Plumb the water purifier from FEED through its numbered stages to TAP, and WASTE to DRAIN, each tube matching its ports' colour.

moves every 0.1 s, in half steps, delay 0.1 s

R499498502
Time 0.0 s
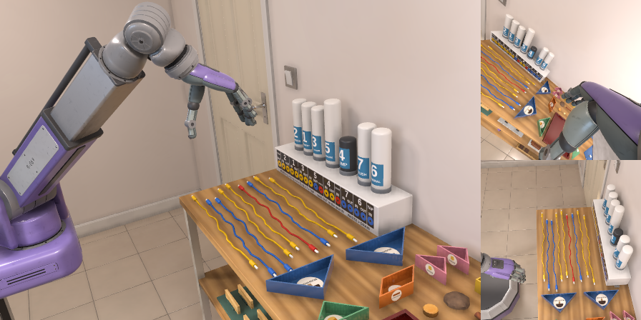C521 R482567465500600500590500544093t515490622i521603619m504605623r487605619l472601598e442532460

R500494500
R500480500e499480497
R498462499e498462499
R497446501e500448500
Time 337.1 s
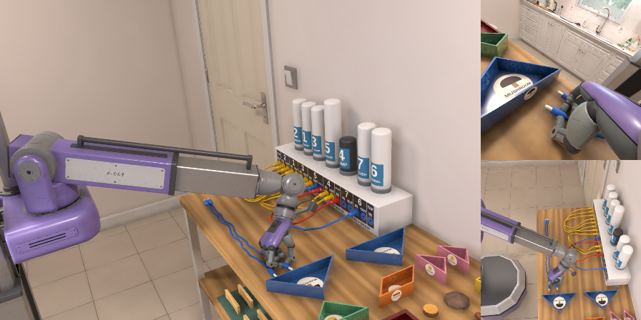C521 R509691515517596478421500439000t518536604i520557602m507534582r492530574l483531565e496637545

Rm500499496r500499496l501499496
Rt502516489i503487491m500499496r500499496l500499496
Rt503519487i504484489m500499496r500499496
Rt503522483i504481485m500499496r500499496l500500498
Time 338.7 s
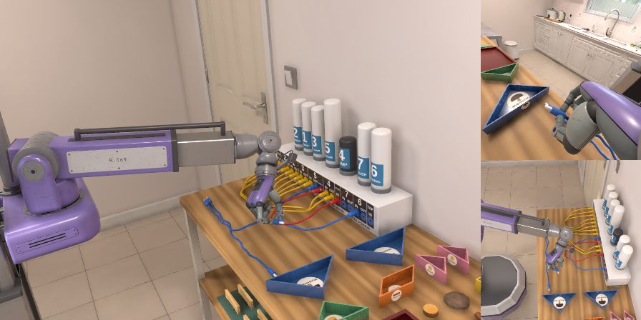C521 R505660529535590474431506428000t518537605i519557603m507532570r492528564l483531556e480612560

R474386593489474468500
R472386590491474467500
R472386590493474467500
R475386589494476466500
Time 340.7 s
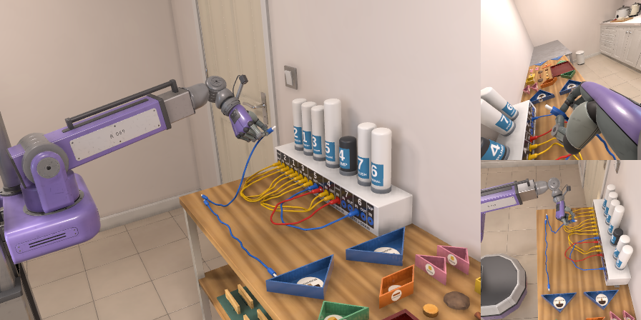C521 R509618584576565504492515401000t519537604i519559605m507532568r492528562l483531555e450587597

Rt501512489i501488493m500501501l501500502
R500500496
hold
hold
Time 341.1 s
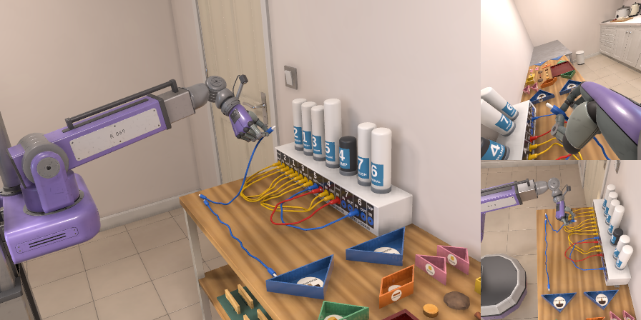C521 R509618584576565504492515401000t519538603i519560605m507532569r492528563l483531555e450587597

hold
hold
hold
B500496500
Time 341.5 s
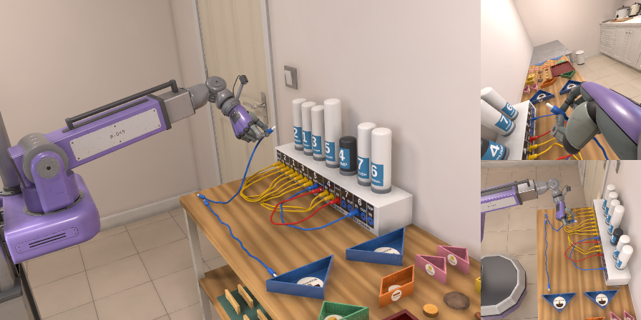C521 R509618584576565504492515401000t519537603i519560605m507532569r492528563l483531555e450587597

B501487500
Rt500512491i503487492 B502476500
B503465500
B504455500
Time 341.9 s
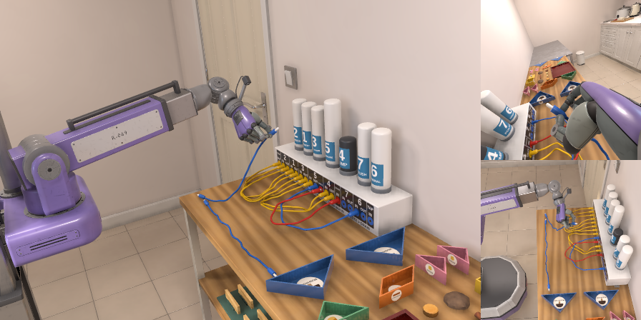C521 R513618577576565504492515401000t519537603i519560605m507532569r492528563l483531555e454587589

B505446500
R501498498 B506439501
B506434501
B506432500
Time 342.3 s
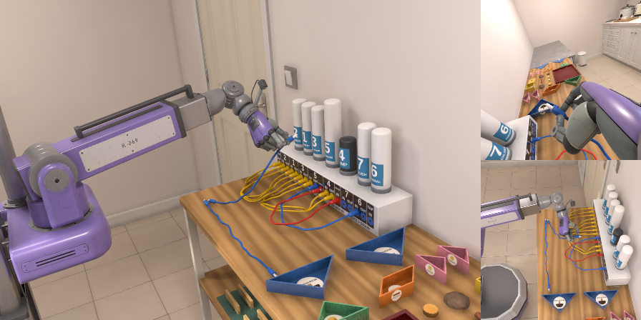C521 R526618556576565504492515401000t519537603i519559604m507532569r492528563l483531555e467587568

B506430500
B506430500
B506432500
B506438500
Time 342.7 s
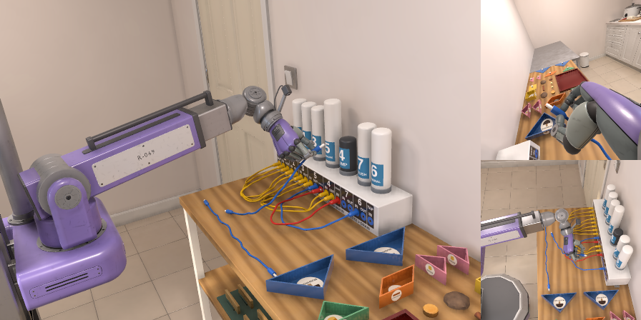C521 R541618531576565504492515401000t519537603i519559604m507532569r492528563l483531555e482587544

B506443501
B505451501
B503460500
B502471500
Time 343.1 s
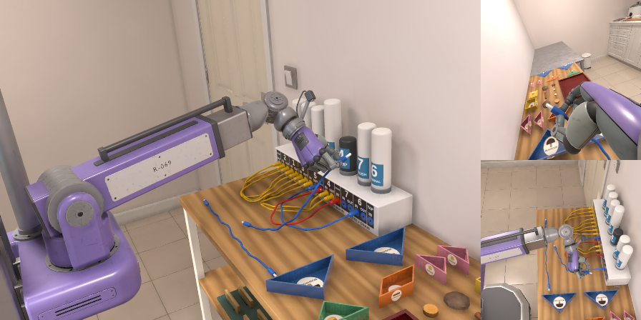C521 R553618514576565504493515401000t519537603i519559604m507532569r492528563l483531555e493587526

B502482500
B501492500
hold
hold
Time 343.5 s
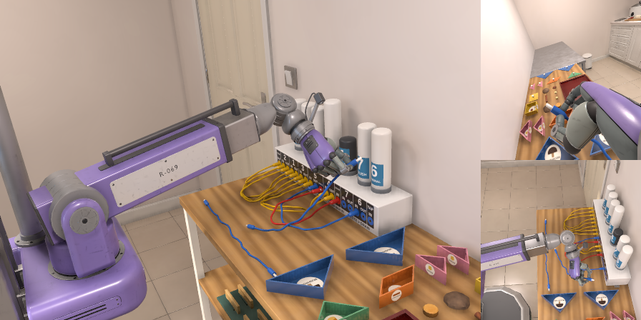C521 R555618510576565504493515401000t519537603i519559604m507532569r492528563l483531555e495587522

hold
hold
R501500498
R499510504501496503500
R497524514502492507500t500512492
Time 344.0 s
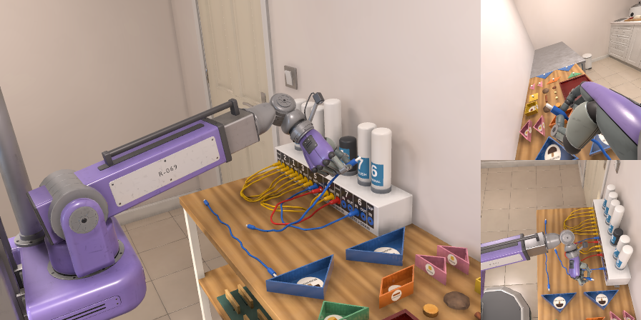C521 R555618510576565504493515401000t519537603i519559604m507532569r492528563l483531555e495587522

R496548528505484515500
R495570541507478522500
R494592555506470528500t501513491i503486491m500500501
R493606564505466532500t502516489i504483489r500501500
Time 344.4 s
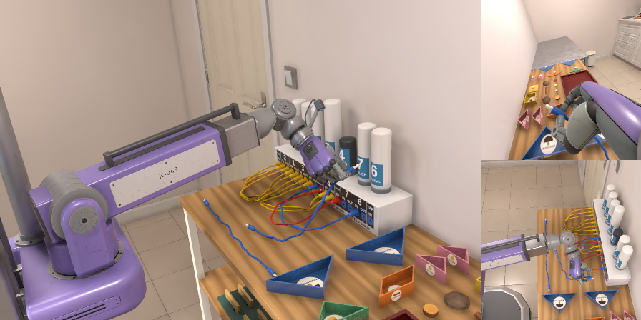C521 R554629516568572514502517402000t518537604i519559604m507532569r492528563l483531555e496593524

R492614572506462536500t502519486i504481486
R494616573503460537500t503521484i505480485
R494614573501460537500t503524481i505479483
R495612571499460536500t504526478i506478481
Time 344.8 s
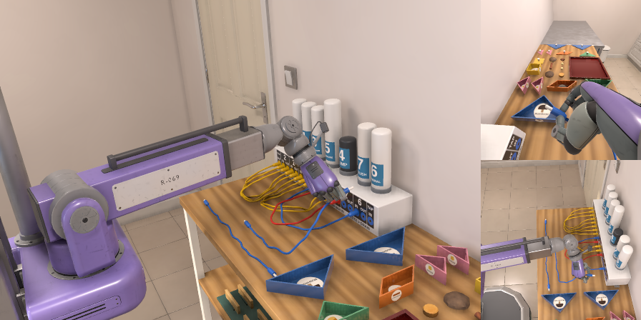C521 R552649529548583528519521404000t517537604i519558603m507532570r492529564l483531556e499602527

R500604568499464532500t504526477r499500499
R507594560498470527500
R520578548499478521500
R531562537500486513500
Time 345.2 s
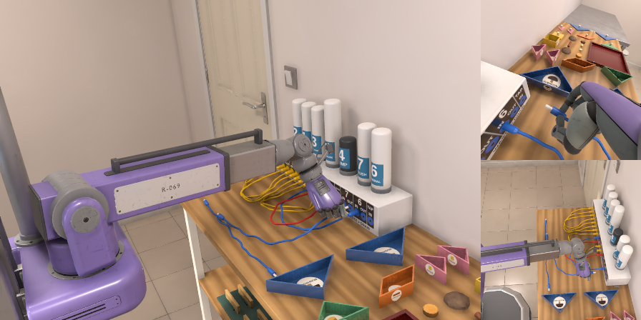C521 R552672544520592535537526411000t518537605i519557603m507532570r492529564l483531556e509618537

R537544527500492506500
R535530520
R528518511
R518512504t503522480i505481486m500500499
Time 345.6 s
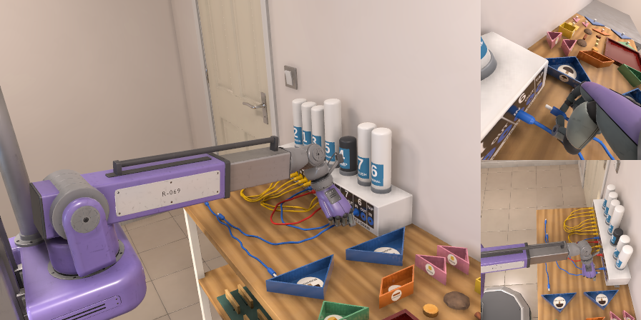C521 R558680550514592535540527413000t518537605i519557603m507532570r492529564l483531556e517624541

R508504501t502519484i503484490m500499498r500499498l500500499
Rt501515487i502488493r500499497
Rt501513489i502490494m500500499r500500498
Rm500501501l501500501
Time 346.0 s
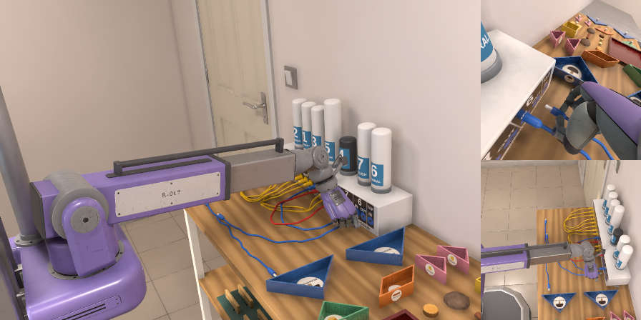C521 R560682550514592536540527413000t518537605i521558604m507531568r492528562l482531555e518624541

hold
hold
hold
R508500501498500506500
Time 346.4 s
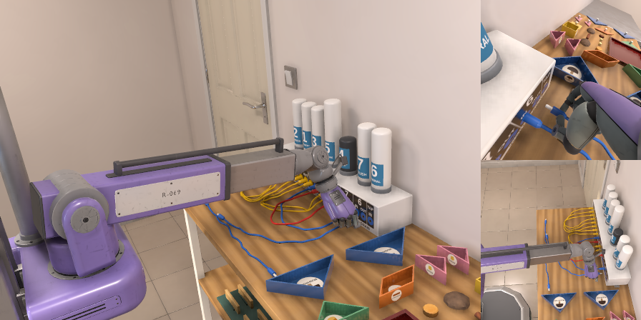C521 R560682550514592536540527413000t518537604i519559604m507532569r492529562l483531555e518624541

R516500504496498509500
R521500506496496511500
R517496506496496511500
R513496505
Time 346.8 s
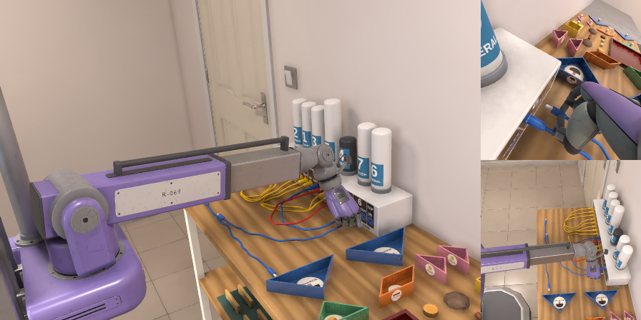C521 R563682551508594534540528413000t518537604i519559604m507532569r492529562l483531555e524624544

R511496504
R510498502
R508498501
R504498500
